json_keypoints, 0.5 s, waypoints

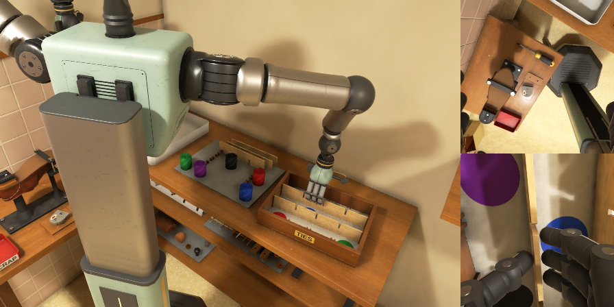R 358 -551 66, -11 2 -99, -94 31 11, 6, tips 0 -13 144, 23 12 147, 0 12 147, -23 11 147. L 372 372 508, 0 0 -100, 0 -100 0, 126, tips 0 76 145, 23 -74 147, 0 -74 147, -23 -74 147. Base. Camera -667 -413 951, 80 16 -58, 22 -97 4
{"right": {"points": [371.5, -553.4, 185.0, 370.4, -554.8, 64.2, 345.4, -546.6, 67.3], "thumb": [0.0, -12.6, 144.4], "index": [23.0, 11.7, 146.8], "middle": [0.0, 11.6, 146.7], "ring": [-23.0, 11.5, 146.6]}, "left": {"points": [372.3, 371.6, 627.6, 372.1, 298.5, 507.6, 372.1, 444.6, 507.5], "thumb": [0.0, 75.7, 144.9], "index": [23.0, -74.1, 146.5], "middle": [0.0, -74.1, 146.5], "ring": [-23.0, -74.1, 146.5]}, "base": [0.0, 0.0, 0.000]}

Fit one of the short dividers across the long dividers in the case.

{"right": {"points": [372.0, -552.8, 201.7, 374.4, -555.4, 80.6, 342.5, -544.9, 84.4], "thumb": [0.0, -17.3, 144.4], "index": [23.0, 15.2, 146.4], "middle": [0.0, 14.5, 146.7], "ring": [-23.0, 14.3, 146.6]}, "left": {"points": [372.2, 371.7, 627.4, 372.1, 298.5, 507.5, 372.1, 444.6, 507.4]}}
